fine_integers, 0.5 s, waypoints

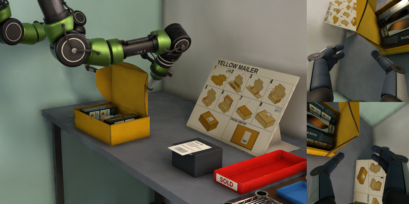R 580 -182 1032, 45 73 -51, 71 6 70, 66, tips 0 -42 146, 12 41 147, -12 40 146. L 580 168 1032, 43 -74 -51, -72 6 -70, 65, tips 0 42 146, 12 -41 147, -12 -40 147. Base. Camera -445 -1479 1398, 59 76 -27, 79 -61 0
57952,-18162,103195,-14754,-22664,-15362,6563,0,-4217,14565,1151,4082,14656,-1151,4029,14637,57982,16800,103190,14632,-22545,15266,6545,0,4203,14557,1152,-4071,14665,-1152,-4034,14665,0,0,0

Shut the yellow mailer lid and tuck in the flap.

58085,-18181,103401,-14604,-22757,-15435,6551,0,-4243,14566,1151,4031,14651,-1151,4011,14701,58179,16620,103343,14467,-22651,15383,6544,0,4209,14550,1152,-4107,14662,-1152,-4041,14668,-2,-31,0
